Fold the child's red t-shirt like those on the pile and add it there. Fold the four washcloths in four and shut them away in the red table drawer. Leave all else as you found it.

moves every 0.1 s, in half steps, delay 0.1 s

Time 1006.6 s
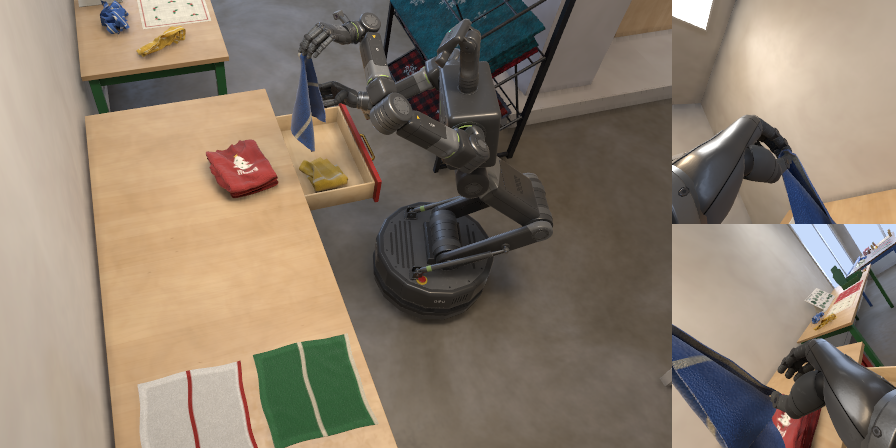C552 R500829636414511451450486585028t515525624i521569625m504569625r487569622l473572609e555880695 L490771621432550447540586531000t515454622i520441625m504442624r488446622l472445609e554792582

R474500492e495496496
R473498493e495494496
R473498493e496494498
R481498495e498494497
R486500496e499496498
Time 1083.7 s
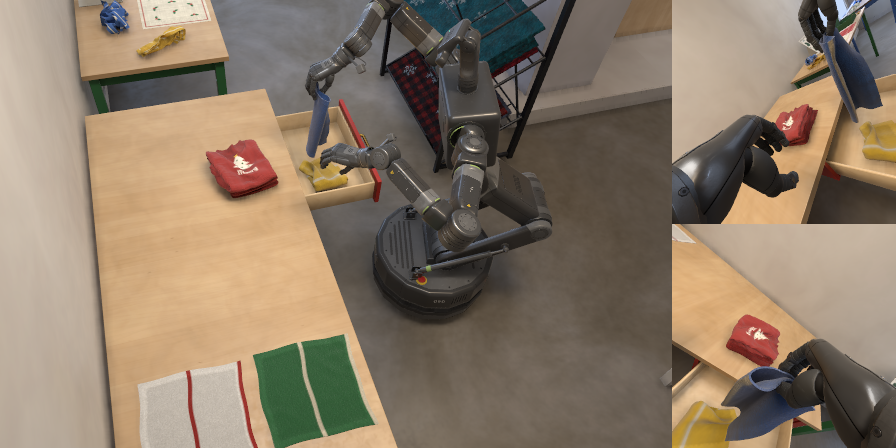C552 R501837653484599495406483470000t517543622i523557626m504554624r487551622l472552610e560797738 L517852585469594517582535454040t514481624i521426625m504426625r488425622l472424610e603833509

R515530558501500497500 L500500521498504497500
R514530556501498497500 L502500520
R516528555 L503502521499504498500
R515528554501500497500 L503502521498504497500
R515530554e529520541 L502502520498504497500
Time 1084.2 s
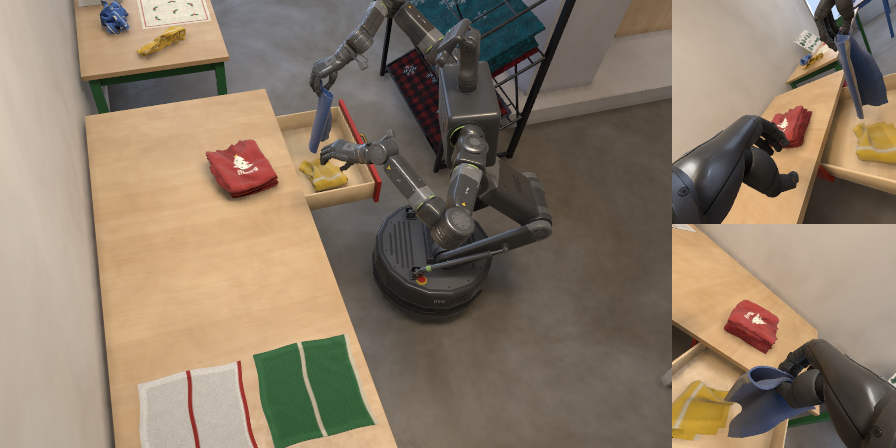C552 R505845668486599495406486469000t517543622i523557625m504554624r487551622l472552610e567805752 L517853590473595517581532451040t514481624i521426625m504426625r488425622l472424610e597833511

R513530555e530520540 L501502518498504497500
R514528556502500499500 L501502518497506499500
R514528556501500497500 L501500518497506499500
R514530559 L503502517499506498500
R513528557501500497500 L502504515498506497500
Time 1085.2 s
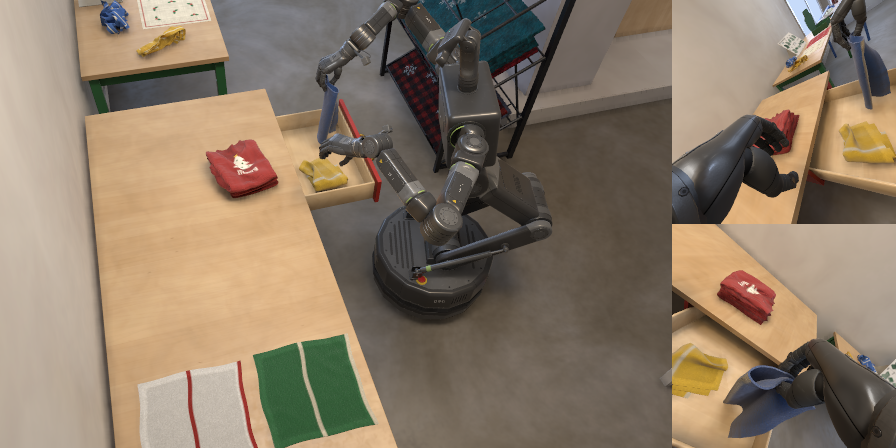C552 R510860692489599496406488469000t517543622i523557625m504554624r487551622l472552610e581817769 L517855598478596516578527443040t514481624i521426625m504426625r488425622l472424610e590833514

R496524505500500500500e500502500 L504506519499506498500
R487522498 L504506519498506497500
R488512495499500503500 L503502512499506498500
hold
R502498499
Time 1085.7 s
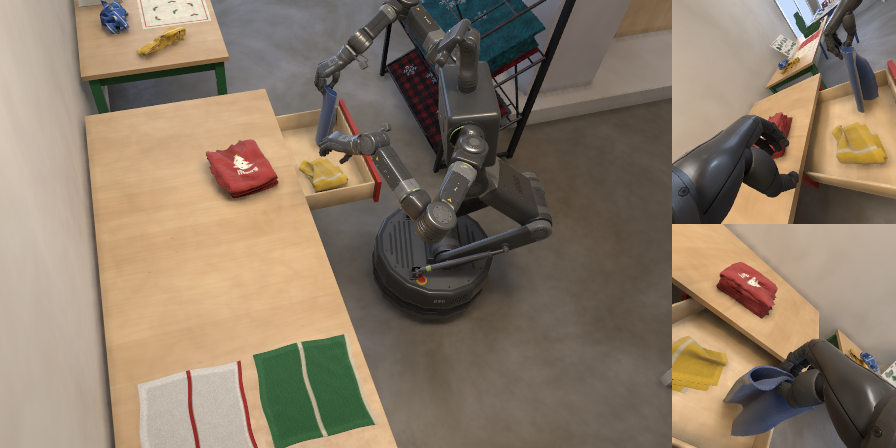C552 R509866694490599496406489469000t517543622i523557625m504554624r487551622l472552610e581819769 L517857602481597516575524439040t514481624i521426625m504426625r488425622l472424610e586833515

hold
L503498501
hold
hold
R502498499 L502500499
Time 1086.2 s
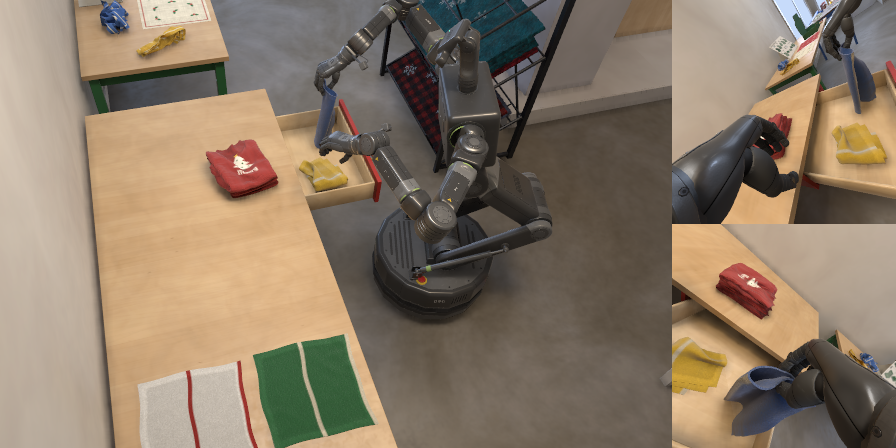C552 R508866694489599496406488469000t517543622i523557625m504554624r487551622l472552610e582819769 L517856602481597516575525438040t514481624i521426625m504426625r488425622l472424610e587833515

hold
hold
R502498499
hold
hold
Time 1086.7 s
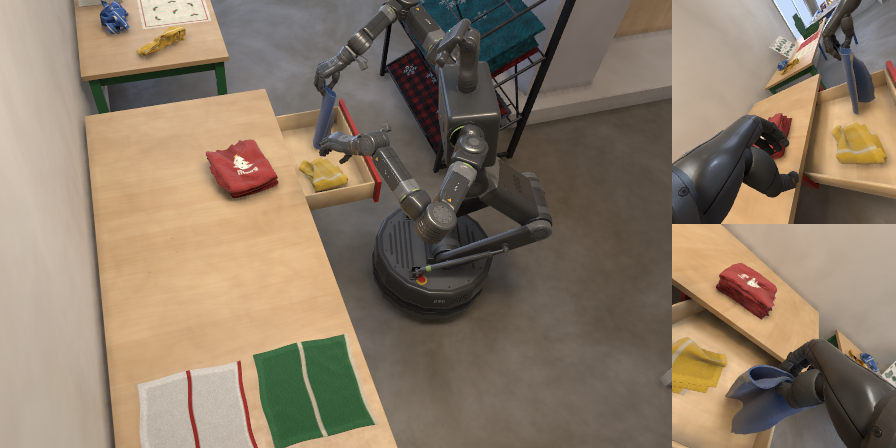C552 R508866694489599496406488469000t517543622i523557625m504554624r487551622l472552610e581819769 L517857602481597516575525438040t514481624i521426625m504426625r488425622l472424610e587833515

hold
hold
hold
R485506495 L503502510497502499500
R471516489499500503500 L505504516496504498500
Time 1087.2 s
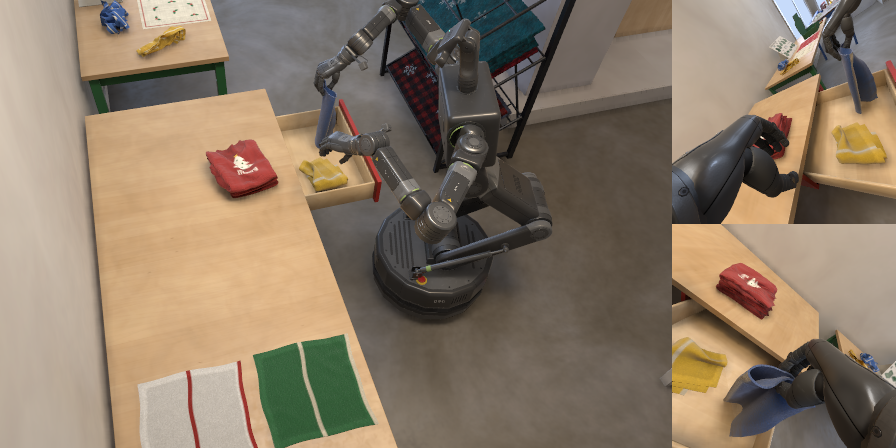C552 R508866694489599496406488469000t517543622i523557625m504554624r487551622l472552610e581819769 L517857602481597516575525438040t514481624i521426625m504426625r488425622l472424610e586833515

R459522485 L505508520496506498500
R460522486500500504500 L504506519499506498500e488492507
R461520485 L505506516499506498500e490494506
R462520487498500504500 L505502516499506498500
R462522487498500504500 L504504514499506498500
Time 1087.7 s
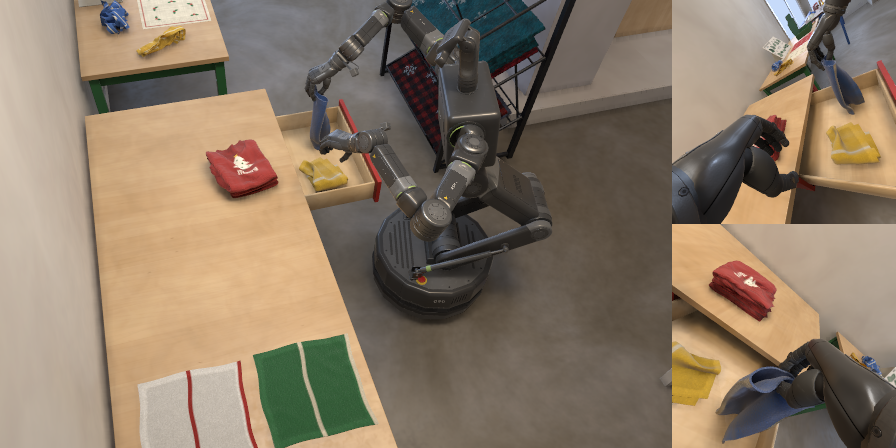C552 R498872690487599496406486469000t517543622i523557625m504554624r487551622l472552610e573820764 L518859606484598515572522434040t514481624i521426625m504426625r488425622l472424610e583832517

R461524488 L503504512499504498500
R460522486499500503500 L503504512499504498500
R460522486499500503500 L503502512499504498500
R462520487 L503502512497506499500
R464522486499500503500 L504502511
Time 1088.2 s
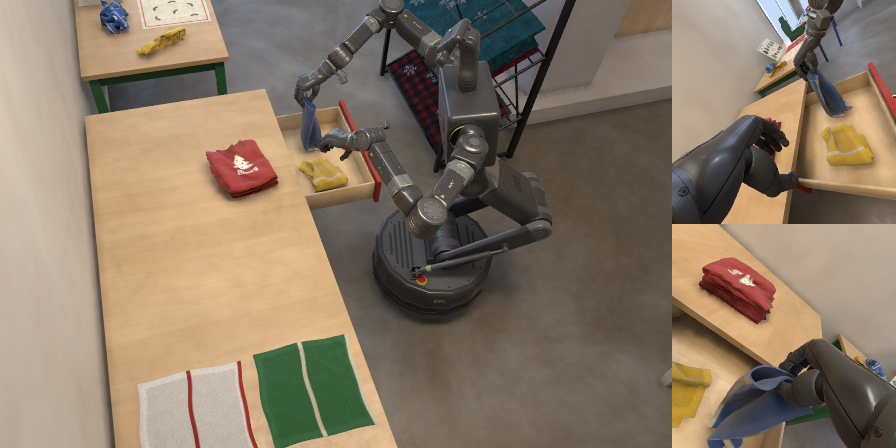C552 R489877687485599495406484469000t517543622i523557625m504554624r487551622l472552610e568823760 L518860609486598514570520432040t514481624i521426625m504426625r488425622l472424610e580832519

R465522488e473508474 L504504511499504498500
R466524490e477504476 L504504511499504498500
R468524489 L504504511499504498500
R468524489 L504502511500504500500
R469526490 L504502511500504500500
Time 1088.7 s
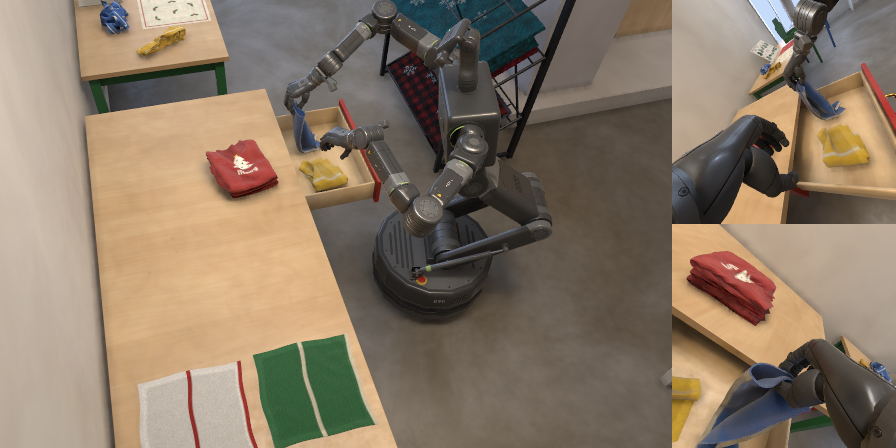C552 R480883684484599494406483469000t517543622i523557625m504554624r487551622l472552610e561825754 L519861612487598514568519429040t514481624i521426625m504426625r488425622l472424610e578833520

R469524490 L504502511500504500500
R471526489 L504504511499504498500
R471526489 L503504512499504498500
R472526491 L502502511498504501500
R474526492 L503502510498504501500
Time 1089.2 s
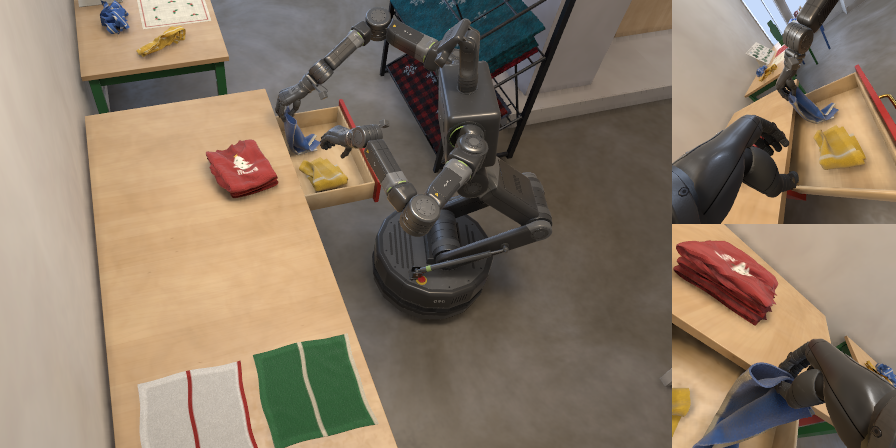C552 R471891681484599494406483469000t517543622i523557625m504554624r487551622l472552610e555830746 L519863615489598514565518426040t514481624i521426625m504426625r488425622l472424610e575833522

R480522493 L504500507
R485516495 L504500507
R492506498 L502498503500502500500
R499500498501500502500
hold
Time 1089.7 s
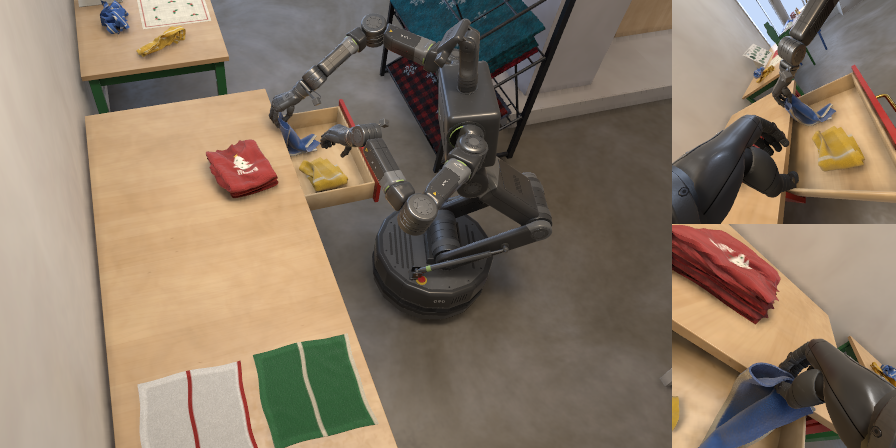C552 R467896680484599494406483469000t517543622i523557625m504554624r487551622l472552610e553832743 L519863616489598513563517425040t514481624i521426625m504426625r488425622l472424610e575833522

hold
hold
hold
hold
hold
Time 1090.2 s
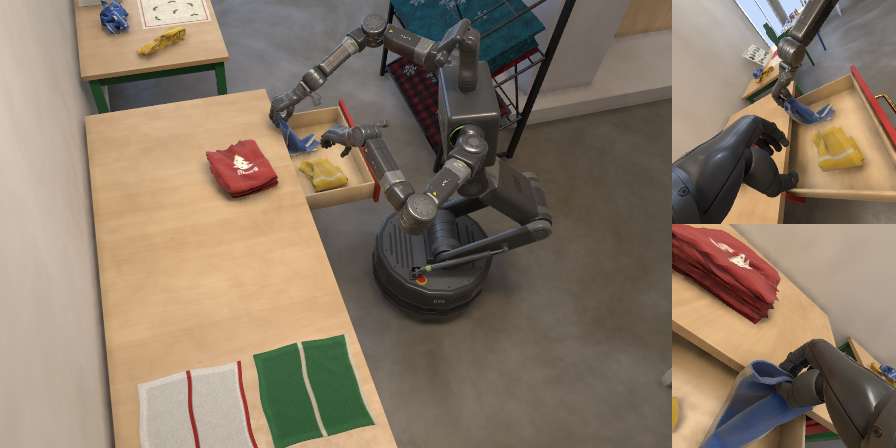C552 R467896680484599495406483469000t517543622i523557625m504554624r487551622l472552610e553832743 L519863616489598513563517425040t514481624i521426625m504426625r488425622l472424610e575833522

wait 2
R503496501
R506486503 L505496493500498500500
R512472505 L509494481501494502500
R520454507e511474515 L514490469504490502500
R527440507e516466519 L518486459504488502500
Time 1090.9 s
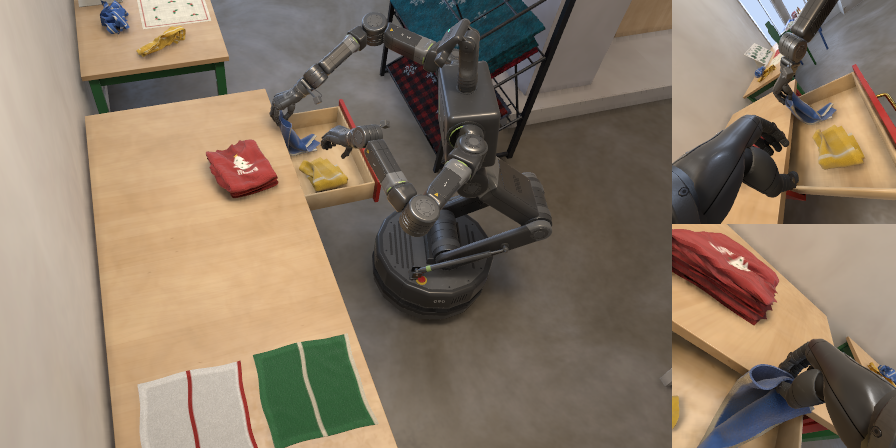C552 R468893680484599495406483469000t517543622i523557625m504554624r487551622l472552610e554831744 L520863614488598513565518426040t514481624i521426625m504426625r488425622l472424610e576833521

R533434509e520464523 L519484454504488502500
R532434511e523466524 L518484452503488505500
R531436510 L517486453503488505500
R531438510 L518488455502488503500
R531442510 L518488455504488502500
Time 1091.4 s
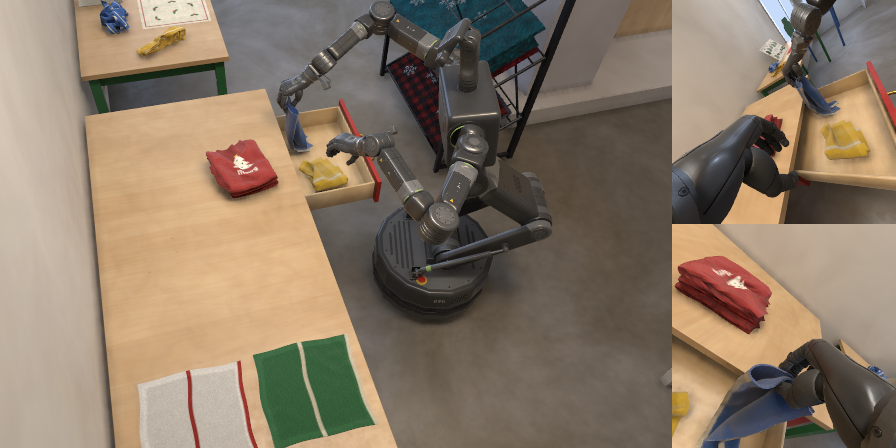C552 R476876683483598495406483469000t517543622i523557625m504554624r487551622l472552610e560822751 L524859601483597515572523435040t514481624i521426625m504426625r488425622l472424610e591833513

R533442509 L516486456504488502500
R534440503499500498500 L516486456502490503500
R537440497501500497500e518470511 L515486454501490502500
R541440490501500497500e515466505 L514486452501488502500
R544444484501500497500e515466503 L512484453502488503500
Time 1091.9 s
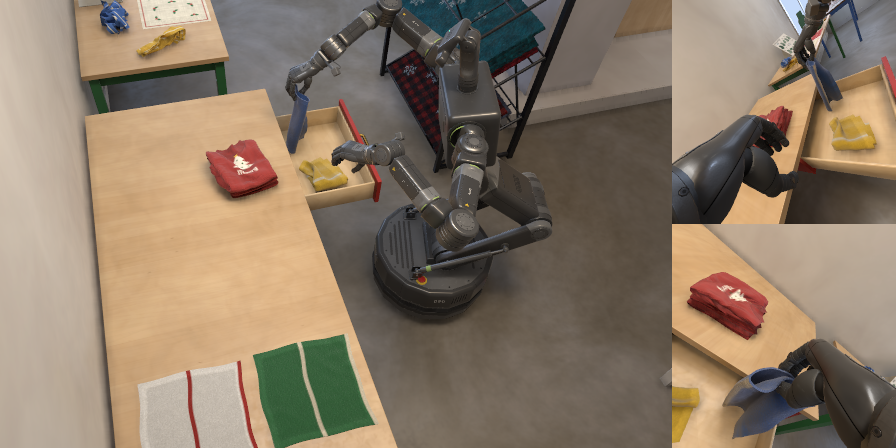C552 R484862683484599495406484469000t517543622i523557625m504554624r487551622l472552610e565815755 L528857590479597515578526443040t514481624i521426625m504426625r488425622l472424610e604834509

R544444477501500497500 L512484453502488503500
R547448473501500497500 L512486456501490502500
R547452470 L509488460501490502500
R546456471501500497500 L506490462502490503500
R546460471 L505490465502490503500
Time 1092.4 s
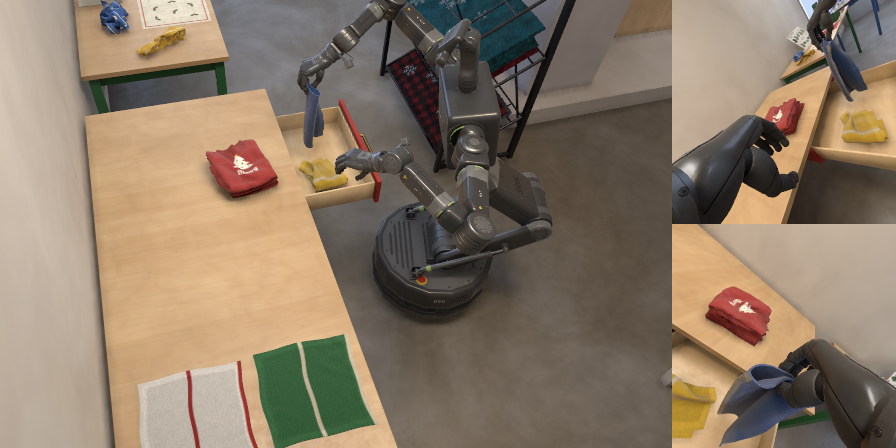C552 R494851677486599495406485469000t517543622i523557625m504554624r487551622l472552610e567809754 L529854580476596515582528450040t514481624i521426625m504426625r488425622l472424610e613834507

R545462469501502497500 L506490466501492502500
R544466468 L505490469500492500500
R544468465501502497500e500468479 L503492473500494500500
R545470462501502497500e499464475 L501492474500494500500
R547470458501504497500 L502492476501494502500
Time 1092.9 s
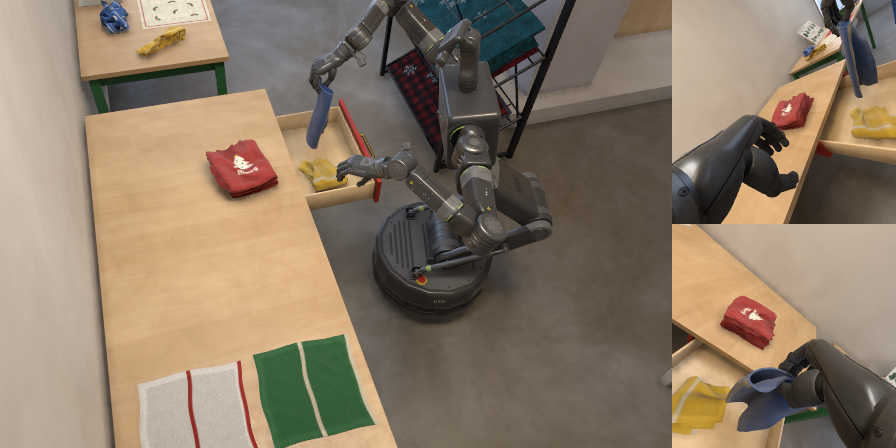C552 R505843669488599496405487470000t517543622i523557625m504554624r487551622l472552610e567803751 L530852572474595514584530455040t514481624i521426625m504426625r488425622l472424610e621834507

R547472454 L501492474499494503500
R548476451501502497500 L500494477499494503500
R548478451501502497500 L500494479500494500500
R547480449501502497500 L499494482500494500500
R540484458499502498500 L498494485
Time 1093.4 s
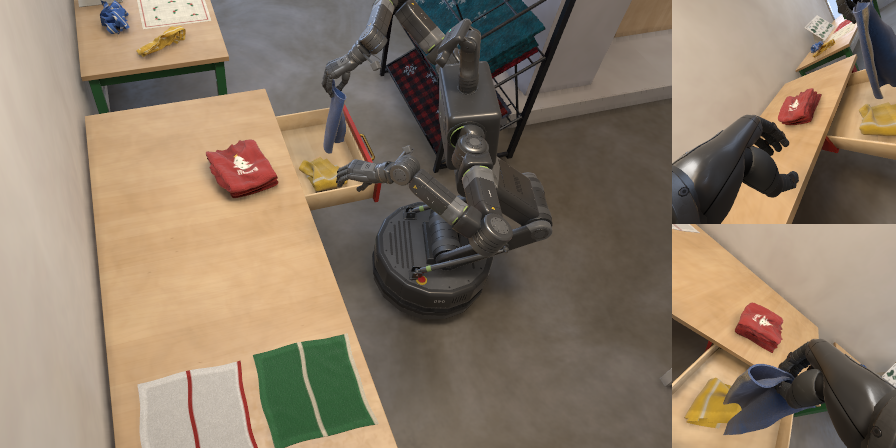C552 R516837657490599497404489473000t517543622i523557625m504554624r487551622l472552610e566795743 L529851566472595513586531460040t514481624i521426625m504426625r488425622l472424610e625834507

R530490468 L498496492
R516494484500502500500 L499496498500498500500
R507496496
hold
L501498502
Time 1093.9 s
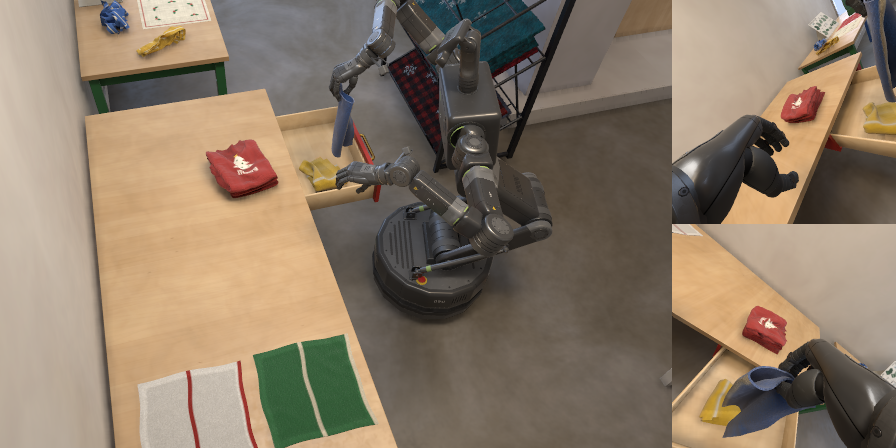C552 R521836651490599497404490474000t517543622i523557625m504554624r487551622l472552610e564791737 L529851564472595513587531462040t514481624i521426625m504426625r488425622l472424610e626834507

hold
hold
hold
hold
hold
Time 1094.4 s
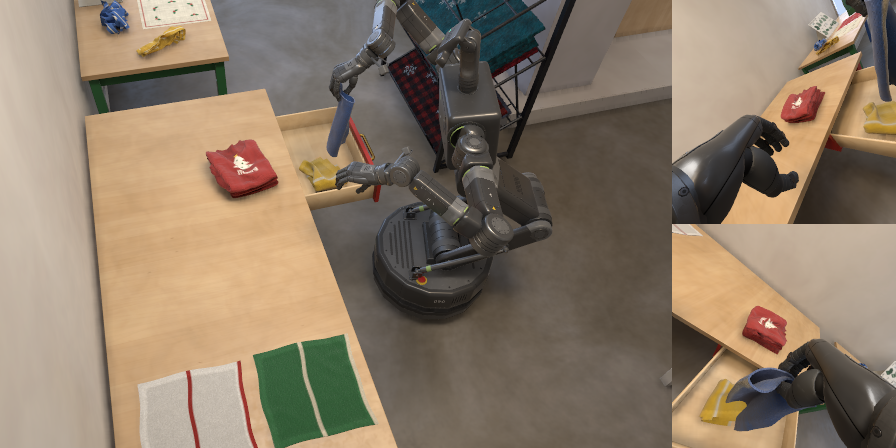C552 R521836651490599497404490474000t517543622i523557625m504554624r487551622l472552610e565791737 L529851564472595513587531462040t514481624i521426625m504426625r488425622l472424610e626834507

hold
hold
hold
hold
hold
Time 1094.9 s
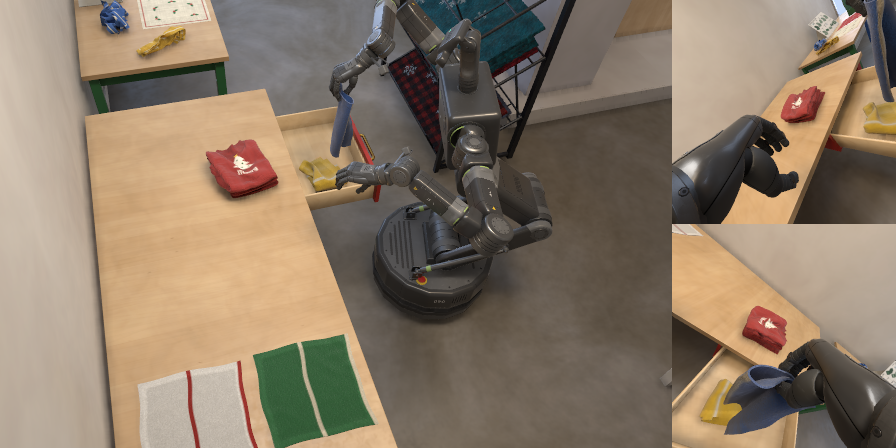C552 R521836651490599497404490474000t517543622i523557625m504554624r487551622l472552610e564791737 L529851564472595513587531462040t514481624i521426625m504426625r488425622l472424610e626834507

hold
hold
hold
hold
hold
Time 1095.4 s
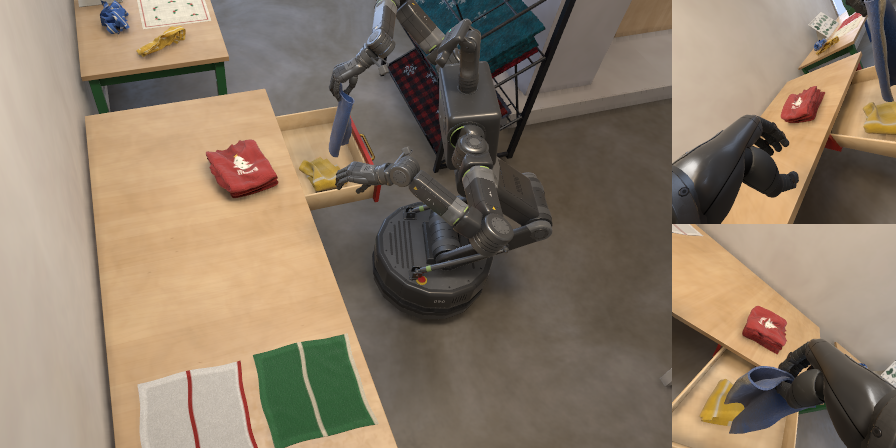C552 R521836651490599497404490474000t517543622i523557625m504554624r487551622l472552610e564791737 L529851564472595513587531462040t514481624i521426625m504426625r488425622l472424610e626834507

hold
hold
hold
hold
hold
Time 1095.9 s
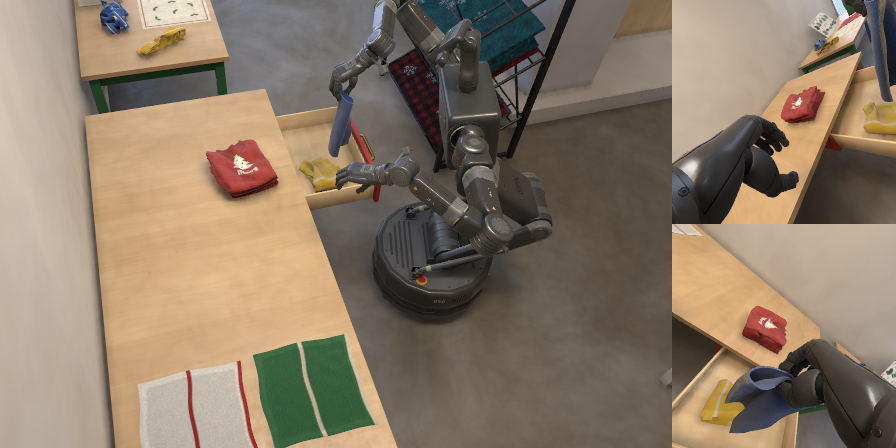C552 R521836651490599497404490474000t517543622i523557625m504554624r487551622l472552610e564791737 L529851564472595513587531462040t514481624i521426625m504426625r488425622l472424610e626834507

B500502500
B501507501
B501515502
B502525504
B503533505
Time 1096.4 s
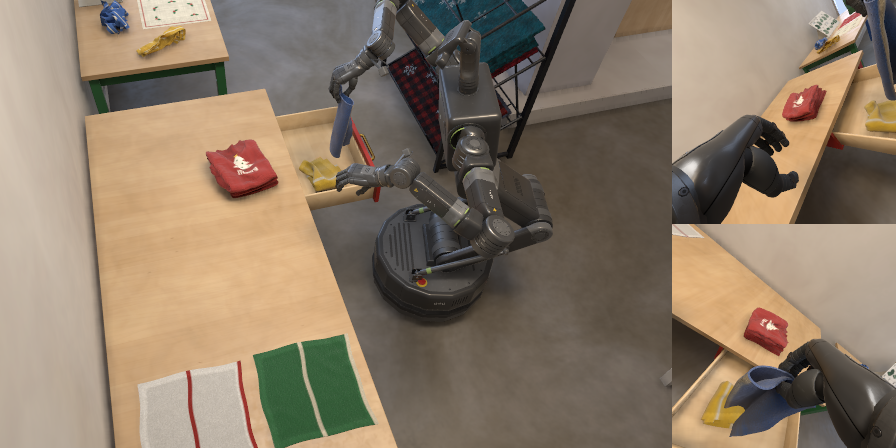C552 R521836645490599497404490473000t517543622i523557625m504554624r487551622l472552610e563791731 L529851558472595512587530462040t514481624i521426625m504426625r488425622l472424610e626834501

B503541506
B504548506
B504553507
B505558508
B504561508
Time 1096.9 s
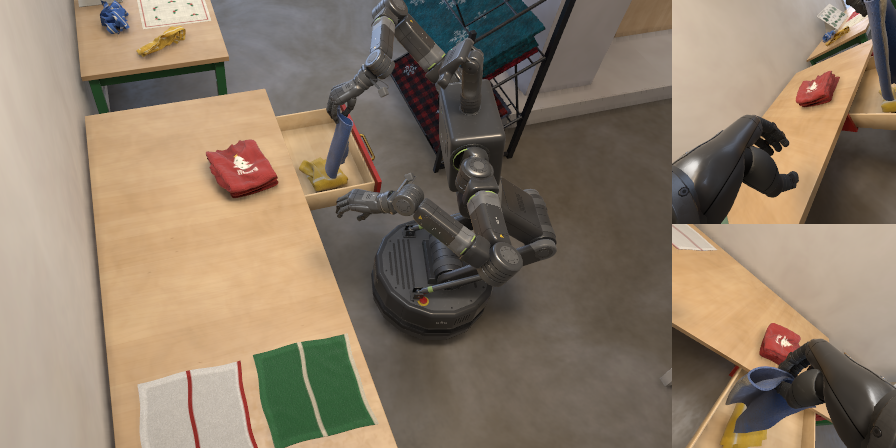C552 R519836620490599497405490471000t517543622i523557625m504554624r487551622l472552610e560791710 L529851533472595512588531464040t514481624i521426625m504426625r488425622l472424610e627834481

B505563508
B505565509
B505564509
B504562509
B504560508
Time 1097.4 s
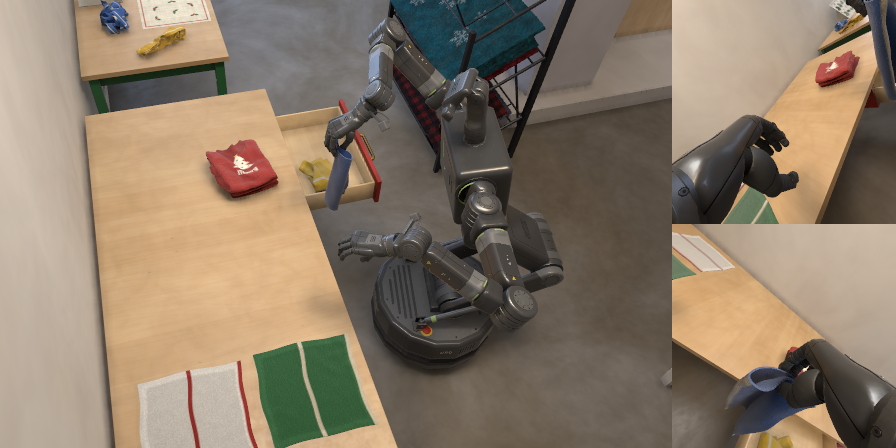C552 R517836581490599497406490468000t517543622i523557625m504554624r487551622l472552610e556791674 L530851495471595511589531467040t514481624i521426625m504426625r488425622l472424610e630834447

B504556508
B504551507
B504544506
B503537505
B503530504
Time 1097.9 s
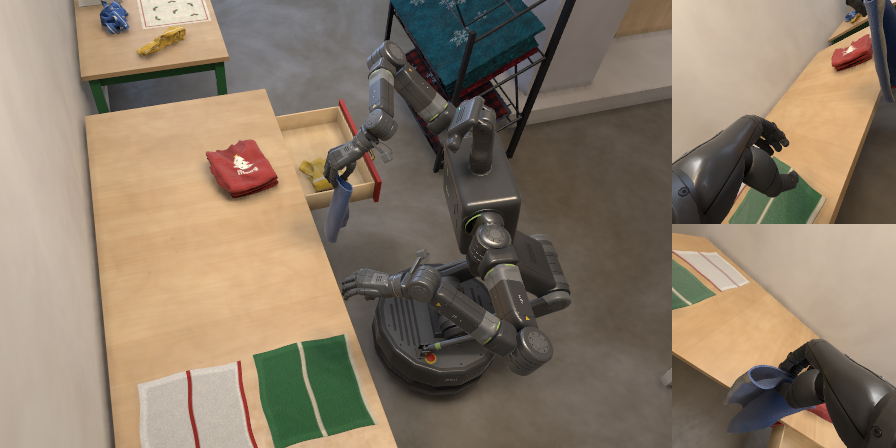C552 R517836551490599497407490466000t517543622i523557625m504554624r487551622l472552610e553791644 L532851465471595510590531469040t514481624i521426625m504426625r488425622l472424610e633834419

B502522503
B501513502
hold
hold
hold
